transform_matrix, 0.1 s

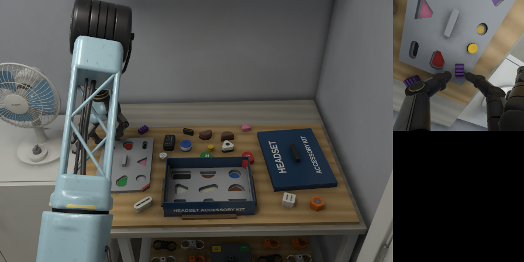R 813 -55 64, 0 0 -100, -20 98 0, 30, tips 0 -27 176, 30 125 156, 0 25 178, -30 124 157. Base. Camera -302 -151 943, 77 -15 -63, -22 -98 -3
matrix: -0.979 -0.205 0.005 0.813 -0.205 0.979 -0.001 -0.055 -0.004 -0.002 -1.000 0.064; gripper: 0.030; thumb: 0.000 -0.027 0.176; index: 0.030 0.125 0.156; middle: 0.000 0.025 0.178; ring: -0.030 0.124 0.157
base: 0.000 0.000 0.000

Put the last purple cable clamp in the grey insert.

matrix: -0.998 0.062 0.004 0.828 0.062 0.998 -0.002 -0.084 -0.004 -0.002 -1.000 0.082; thumb: 0.000 -0.028 0.176; index: 0.030 0.126 0.156; middle: 0.000 0.025 0.179; ring: -0.030 0.125 0.157
